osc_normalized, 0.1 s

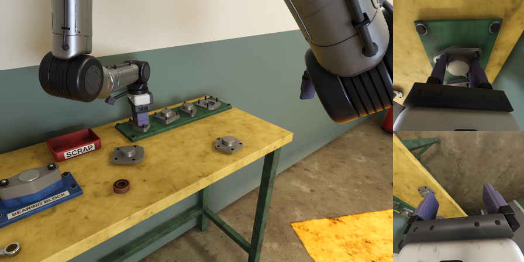R 517 22 1081, 0 0 -100, 0 -100 0, 94. L 140 449 894, 0 0 -100, -13 99 0, 48. Base. Camera 21 -449 1323, 31 83 -47, 94 -34 2

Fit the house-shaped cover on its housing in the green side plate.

[0.000, 0.000, 0.000, 0.000, 0.000, 0.000, -1.00, -0.005, -0.012, 0.087, 0.000, 0.000, 0.000, -0.03, 0.000, 0.000, 0.000]
